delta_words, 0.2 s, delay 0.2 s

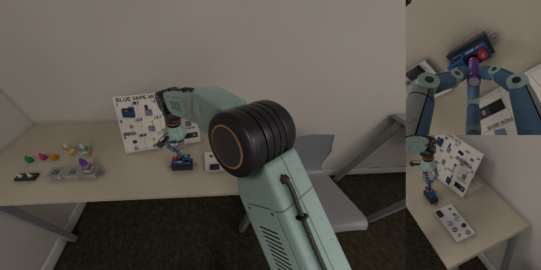R -112 514 449, 0 100 0, -54 1 84, 13, tips 0 -14 147, 13 8 147, -12 7 146. Camera 1498, 0 69 73, 100 0 0

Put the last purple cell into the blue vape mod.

R down 8 close 13t500508496i490491494m509496495
